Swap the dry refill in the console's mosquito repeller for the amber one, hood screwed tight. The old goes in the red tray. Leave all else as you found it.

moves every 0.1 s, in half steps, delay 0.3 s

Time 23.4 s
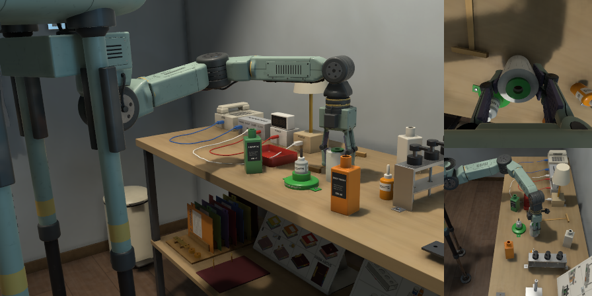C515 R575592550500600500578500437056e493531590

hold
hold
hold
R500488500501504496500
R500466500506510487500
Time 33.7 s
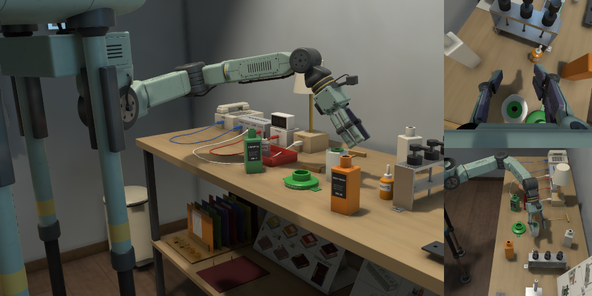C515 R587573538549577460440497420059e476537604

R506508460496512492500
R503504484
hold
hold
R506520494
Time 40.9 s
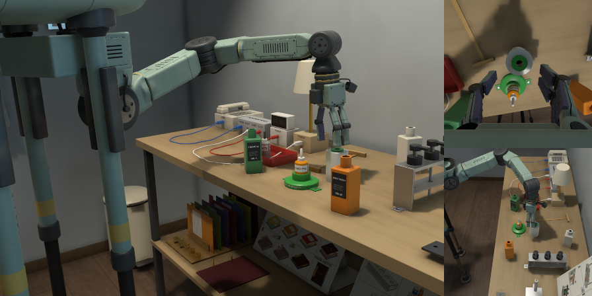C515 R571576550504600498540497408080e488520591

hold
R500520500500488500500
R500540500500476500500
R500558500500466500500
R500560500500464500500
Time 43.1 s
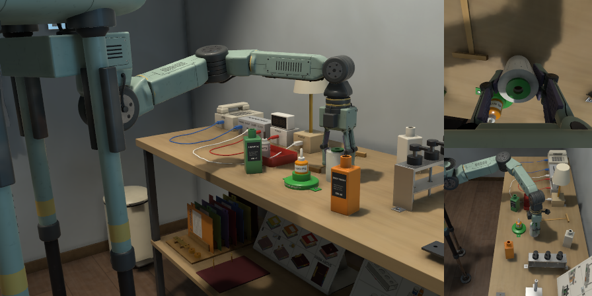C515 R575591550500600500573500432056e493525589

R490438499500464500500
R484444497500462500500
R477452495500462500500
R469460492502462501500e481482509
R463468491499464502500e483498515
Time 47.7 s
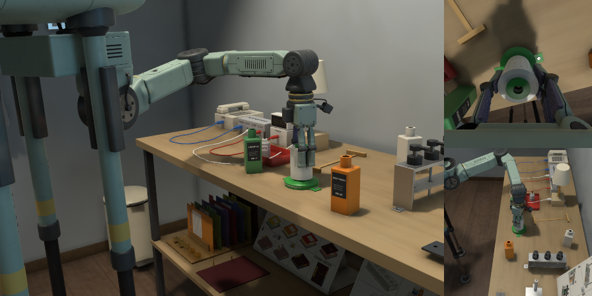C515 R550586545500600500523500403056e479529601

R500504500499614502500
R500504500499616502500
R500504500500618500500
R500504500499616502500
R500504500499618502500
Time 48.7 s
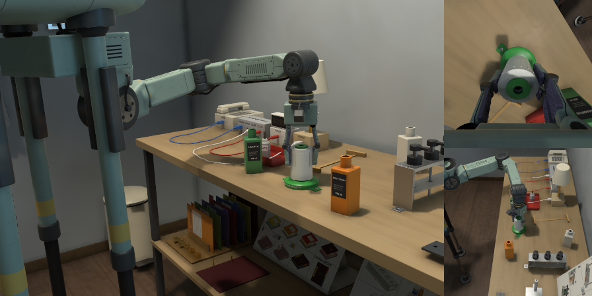C515 R550587545500600500402500522056e480537601

R500504500500616500500
R500504500500616500500
R500504500502610501500
R500504500500588500500
R500504500500564500512
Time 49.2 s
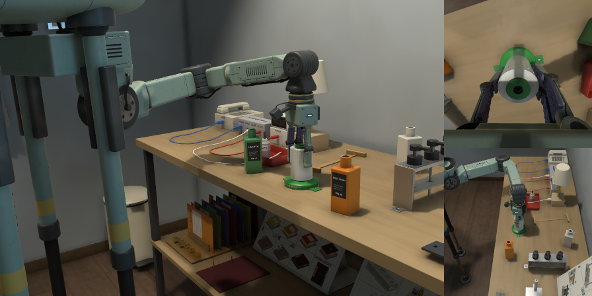C515 R550587544500600500477500597056e481539601

R500504500500534500500e503512499
R500504500500510500500
R500500500500478500500
R500498500500446500500
R500500500500416500500
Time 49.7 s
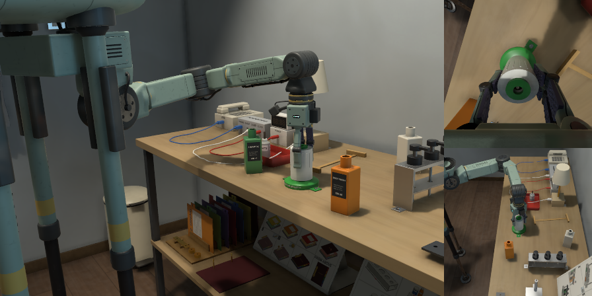C515 R550587545500600500543500590061e481541601

R500500500500396500500
R500500500500386500500
R500500500500382500500
R500500500500382500500
R500500500500386500500e497496501
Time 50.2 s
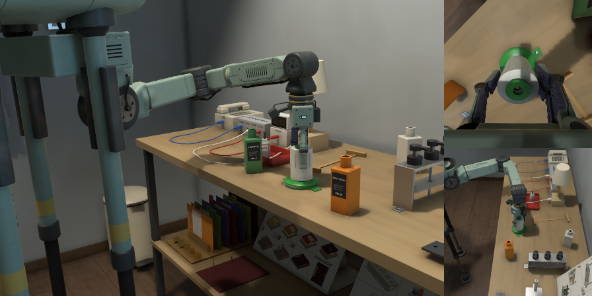C515 R550587545500600500493500600068e481540601

R500500500500384500500
R500500500500384500500
R499500502500384500500
R500500500500384500500
R500500500500384500500e501490498
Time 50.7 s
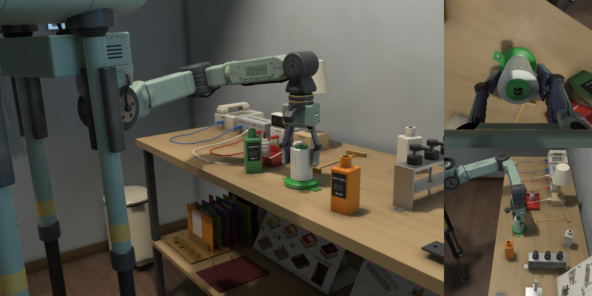C515 R550587544500600500411500545068e480537601

R500500500500386500500
R500500500500384500500
R500500500500384500500
R500500500500384500500
R499500502500388500500e498490499
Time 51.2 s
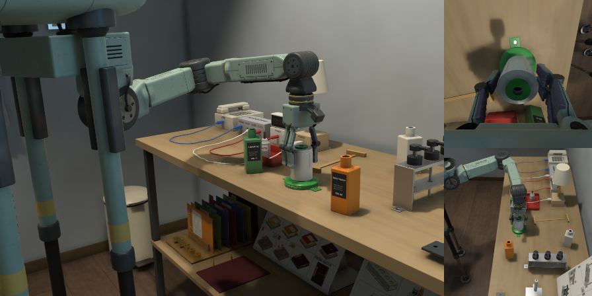C515 R550587544500600500415500448068e480534601

R499500502500412500500
R500500500500438500460
R500500500500468500460
R501500498500486500460
R500500500500496500460
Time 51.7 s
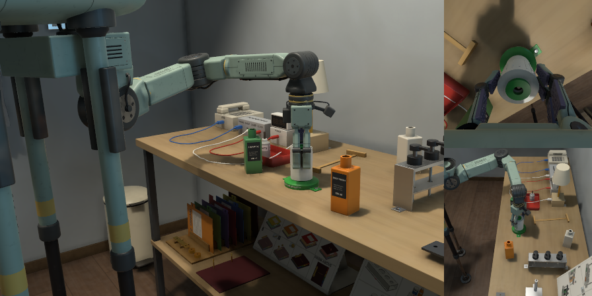C515 R550587545500600500494500400068e479531601

R500500500500500500460
R500500500500500500490
R500500500500500500490
R500500500500500500490
hold
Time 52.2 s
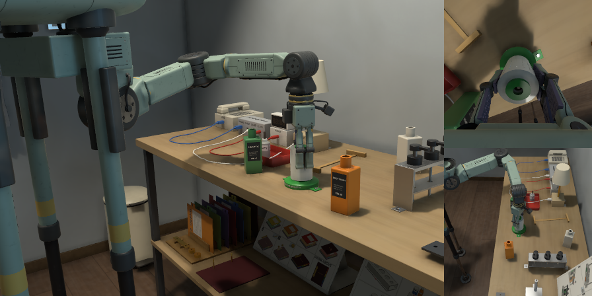C515 R550587545500600500509500400057e479530601

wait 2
R500500500500528500500
R500500500500558500500
R500500500500586500500
R500500500500602500500
R500500500500612500500
R500500500500616500500
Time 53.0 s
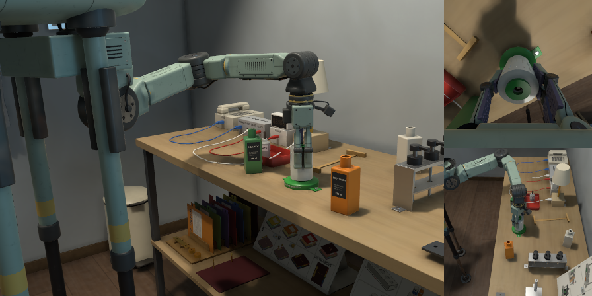C515 R550587545500600500490500401056e479531601

R500500500500616500500
R500500500500616500500
R500500500500614500500e504518499
R500500500500616500500
R500500500500614500500
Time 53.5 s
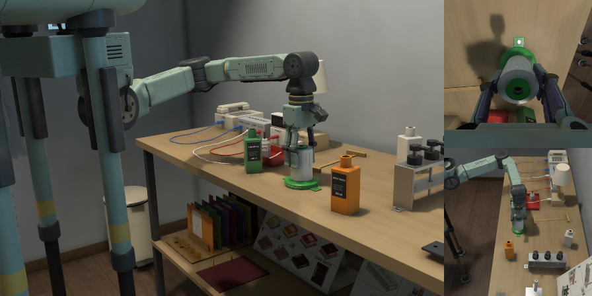C515 R550588545500600500412500452056e480534601

R500500500500614500500
R500500500500614500500
R500500500500616500500
R500500500500616500500
R500500500500618500500
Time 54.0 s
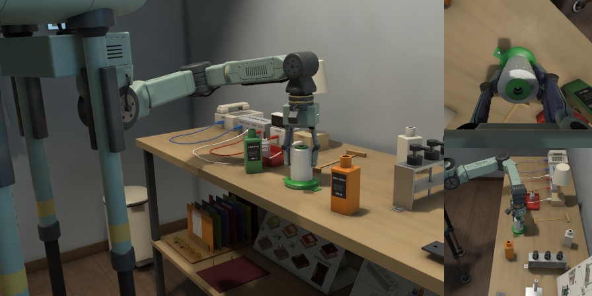C515 R550588545500600500413500549056e480537601

R500500500499618502500e505514497
R500500500499610502500
R500500500500590500500
R500500500500562500512
R500500500500532500500
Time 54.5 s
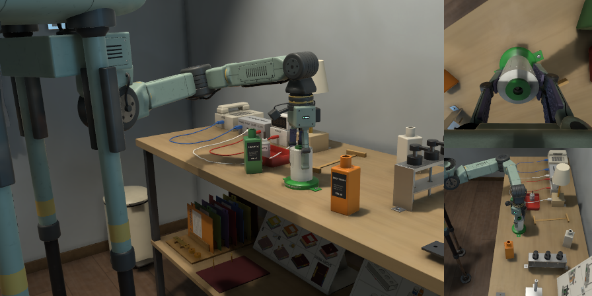C515 R550588545500600500496500600056e481540601

R500500500500510500500
R500500500500476500500
R500500500500446500500
R500500500500416500500
R500500500500396500500
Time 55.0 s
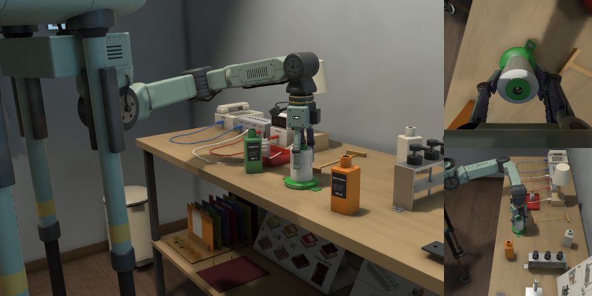C515 R550588545500600500544500590063e481541601

R500500500500386500500e500498500
R500500500501382498500
R500500500501384498500
R500500500500384500500
R500500500500384500500
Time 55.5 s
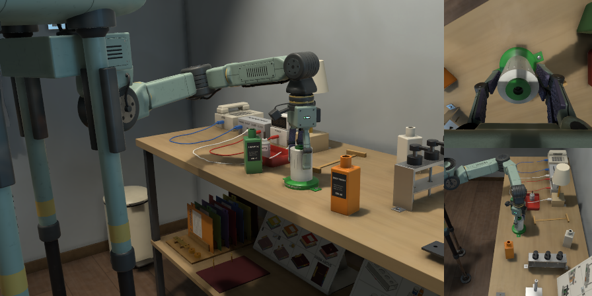C515 R550588545500600500472500596068e481539601

R500500500500386500500
R500500500500384500500e497494501
R500500500500384500500
R500500500500384500500
R500500500500384500500
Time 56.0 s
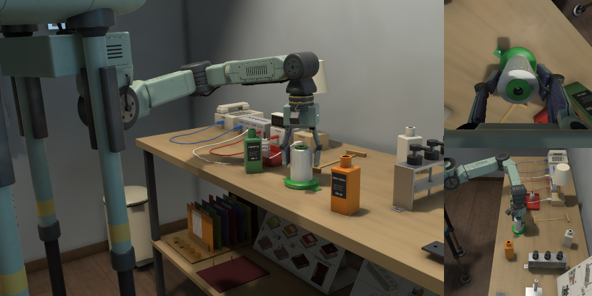C515 R550588544500600500403500526068e480537601

R499500502500386500500
R499500502501384498500e498490499
R500500500501386498500
R500500500500390500500
R500500500500410500500
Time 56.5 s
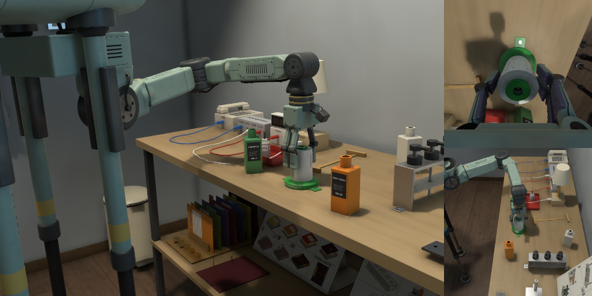C515 R550588545500600500428500431068e480534601

R500500500500436500460
R500500500500466500460
R500500500500490500460
R500500500500524500460
R500500500500556500460
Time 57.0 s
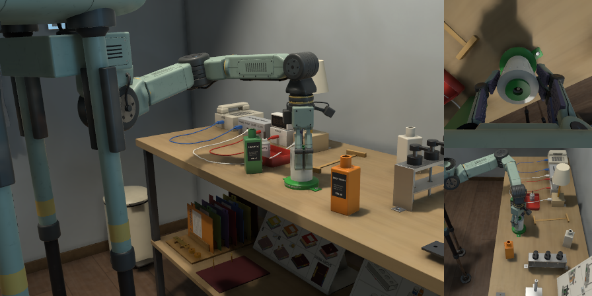C515 R550588545500600500503500400068e479531601

R500500500500586500490
R500500500500606500490
R500500500500614500490
R500500500500616500500e504518499
R500500500500616500500
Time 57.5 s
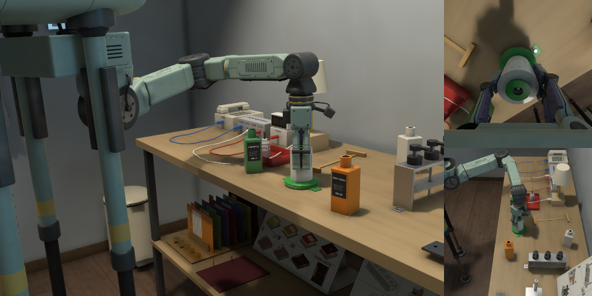C515 R550588545500600500475500403056e480532601

R500500500500616500500
R500500500500618500500
R500500500500614500500
R500500500500616500500
R500500500500618500500e502516501
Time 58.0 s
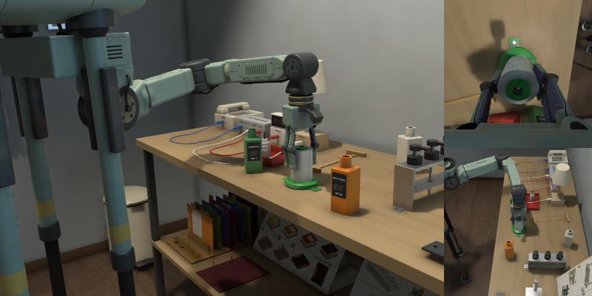C515 R550588545500600500408500461056e480536601

R500500500500618500500
R500500500500616500500
R500500500500614500500
R500500500502612501500
R500500500502602501500
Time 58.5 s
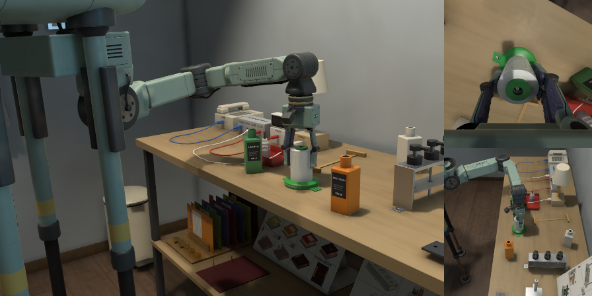C515 R550588545500600500425500567056e480539601

R500500500500588500500
R500500500500574500500e503510499
R500500500502562501500
R504500499500548500500
R502500501500538500500
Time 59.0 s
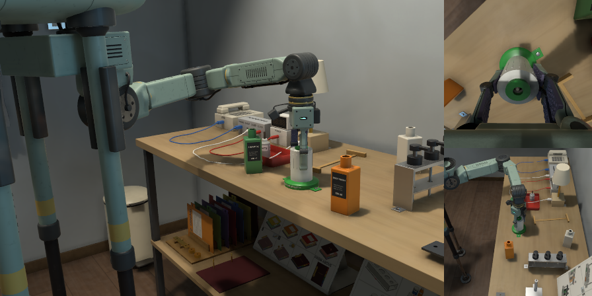C515 R550588545500600500506500600056e480540601

R500500500500522500500
hold
hold
R500500500501502498518
hold
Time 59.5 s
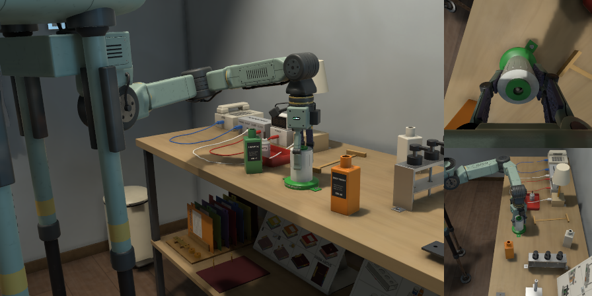C515 R550588545500600500542500591056e481541601

R500500500500502500500
hold
hold
hold
R500498500
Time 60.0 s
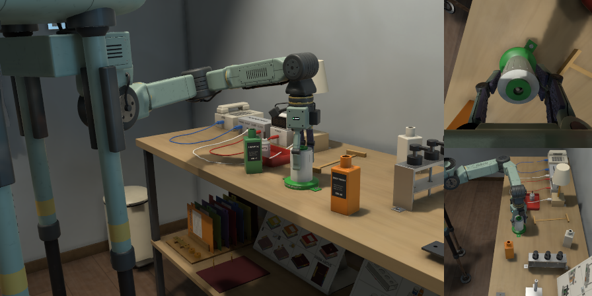C515 R550588545500600500543500590070e481541601

R500484500
R500464500
R500438500e497446497
R498422499500500500540e493430496
R488412498500500500540e489434496
R472412495500500500540
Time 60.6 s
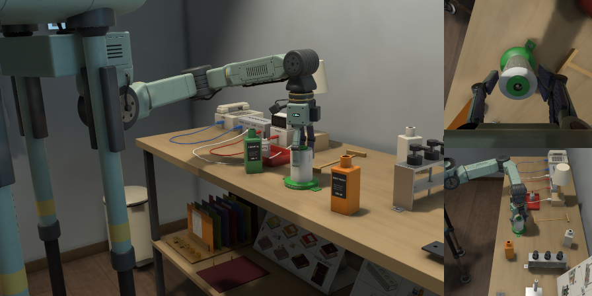C515 R550585545500600500543500590074e481539601

R452426493500500500540
R442442492
R447462494
R464476495
R480488496
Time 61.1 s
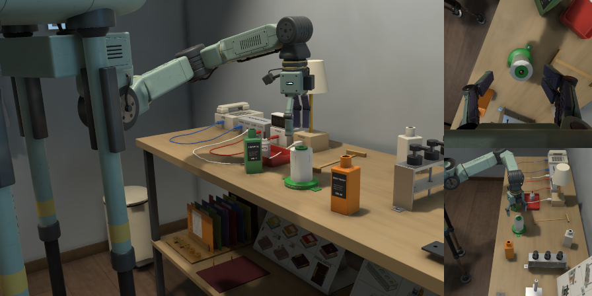C515 R545564544501600500543500590096e478524601

hold
hold
hold
hold
hold
